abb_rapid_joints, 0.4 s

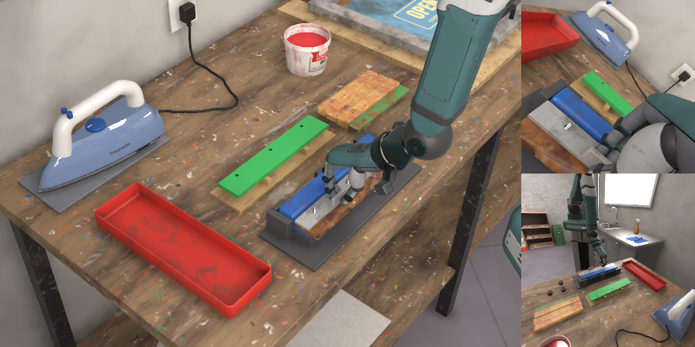R joints -40 47 126 -36 4, 422 328 71, 5 10 -99, 79 60 10, 8, tips 15 35 125, 21 57 126, 4 59 126. Torso joints 778. Base. Camera -442 640 955, 72 -14 -67, -20 -98 -1
MoveAbsJ [-40.1,47.4,125.8,-36.1,3.6], vmax, fine, tool0;
g_MoveTo 7.6;
Set_thumb [15.2,35.4,124.8];
Set_index [20.9,57.1,125.9];
Set_middle [4.4,58.9,125.7];
Set_torso [778.4];
Set_base [0.0,0.0,0.0];

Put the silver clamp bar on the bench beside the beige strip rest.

MoveAbsJ [-40.2,47.5,125.8,-36.1,3.7], vmax, fine, tool0;
g_MoveTo 0.4;
Set_thumb [16.2,48.3,120.8];
Set_index [20.7,46.9,122.8];
Set_middle [4.3,51.5,124.0];
